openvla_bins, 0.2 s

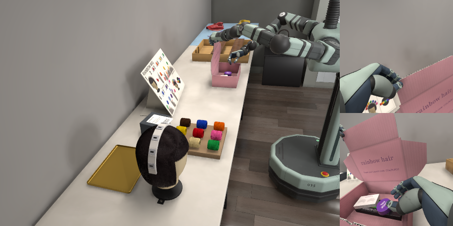R 446 -365 1840, -33 84 -43, -91 -16 38, 15, tips 13 25 104, 18 53 105, 4 53 105, -10 54 103. L 280 -443 1614, 1 29 96, 92 38 -12, 0, tips 15 -40 101, 17 -49 105, 4 -47 103, -10 -46 102. Base. Camera 769, -8 -85 -51

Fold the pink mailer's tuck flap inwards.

128 128 128 128 128 128 49 128 128 128 128 128 128 128 128 128 128 128 128 128 128 128 128 128 128 0 128 128 128 128 128 128 128 128 128 128 128 128 128 128 128
